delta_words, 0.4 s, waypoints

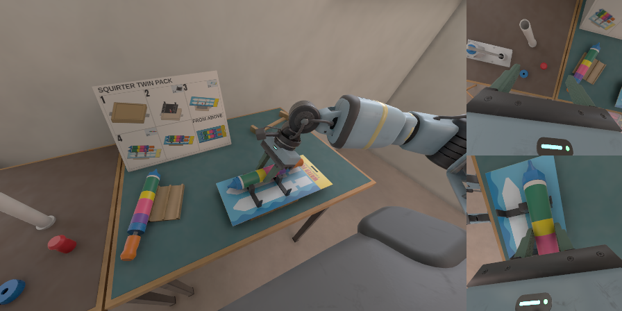R 97 398 313, -37 92 -14, -38 -1 92, 39. L -421 192 97, -22 91 35, 92 8 39, 93. Base. Head -22 45. Camera 464, 0 71 70, 100 0 0

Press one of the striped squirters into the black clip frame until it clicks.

R down 23 tipaway 0 close 10 L right 0
